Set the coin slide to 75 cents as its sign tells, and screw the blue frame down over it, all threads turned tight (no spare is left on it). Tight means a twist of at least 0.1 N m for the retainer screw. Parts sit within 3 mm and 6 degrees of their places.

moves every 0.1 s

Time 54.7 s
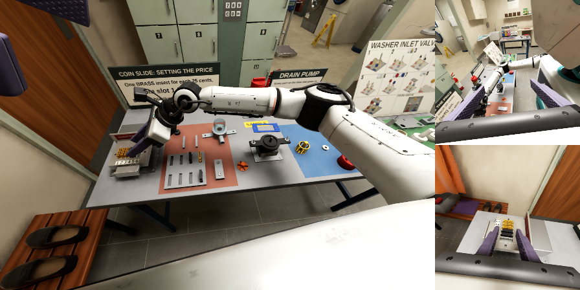C551 R431593323423563491488500599048e557551318 L473508285585545527531498405128e381545261 E487552

R535490504
R544500503
R547508500
R546512499e545505490
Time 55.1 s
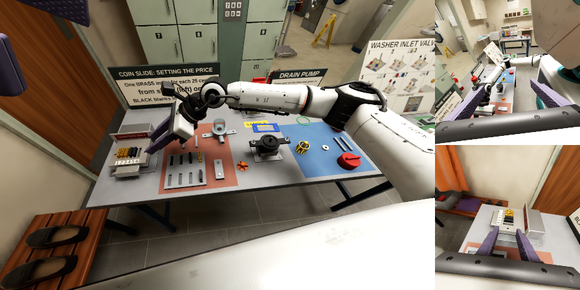C551 R449592324423563491489500599048e575551316 L473508285585545527531498405128e381545261 E487552

R544513498500500501500e543505487
R543514498e540505485
R541514498499499500500
R534511499499499500500
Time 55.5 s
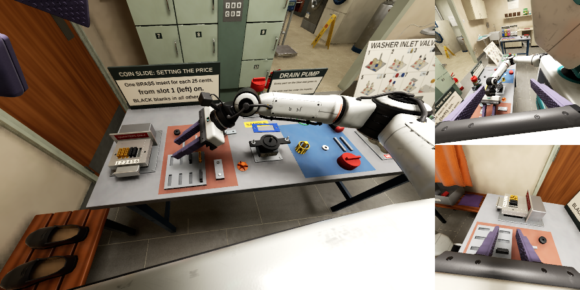C551 R468598324422562491489500599048e592553310 L473508285585545527531498405128e381545261 E487552

R525508499
R514504499
hold
hold
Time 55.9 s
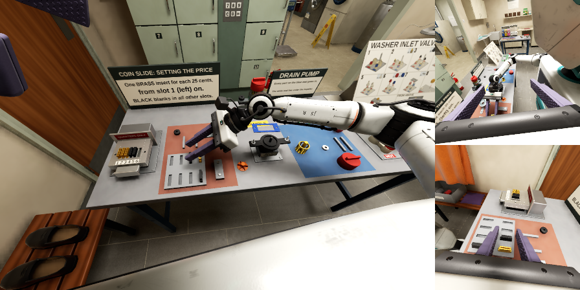C551 R475600323422562491488500599048e599554306 L473508285585545527531498405128e381545261 E487552

hold
R500507501
R500513500
R500514500
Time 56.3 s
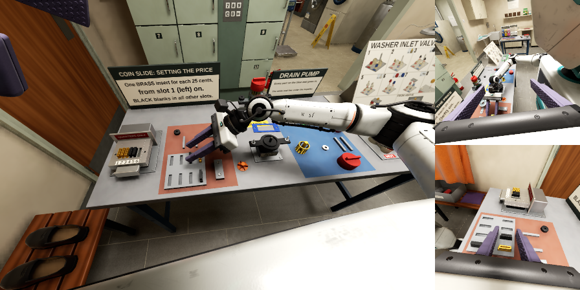C551 R475603323422562491488500599048e598555306 L473508285585545527531498405128e381545261 E487552

R500512500
R500508500
hold
R500500500
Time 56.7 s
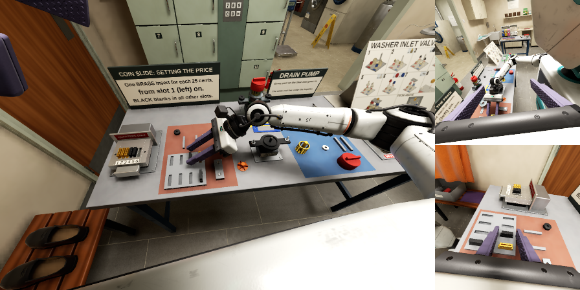C551 R475606323422562491488500599048e598557306 L473508285585545527531498405128e381545261 E487552

R500500500500500500460
R500500500500500500460
R500500500500500500460
R500499500500500500461
hold
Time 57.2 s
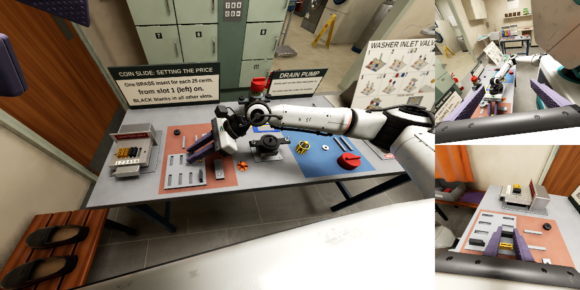C551 R475606323422562491488500599031e598557306 L473508285585545527531498405128e381545261 E487552

R500500500
R500498500
R500489500
R498478500
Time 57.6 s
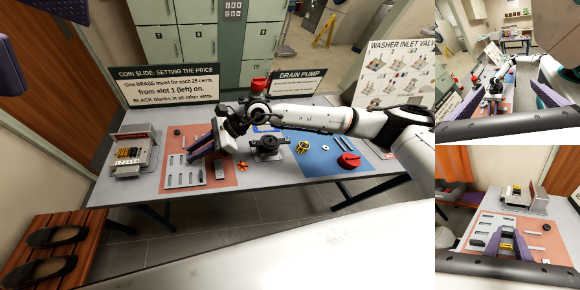C551 R475604323422562491488500599031e598556306 L473508285585545527531498405128e381545261 E487552

R491474501
R481474501
R467478501
R456482501
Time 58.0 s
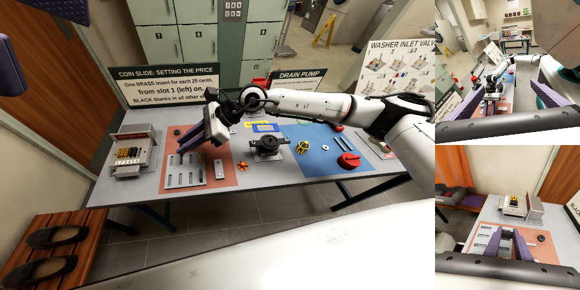C551 R467593324422562490488500599031e591552311 L473508285585545527531498405128e381545261 E487552

R451485502e456490518
R450485502
R450487500
R452491498
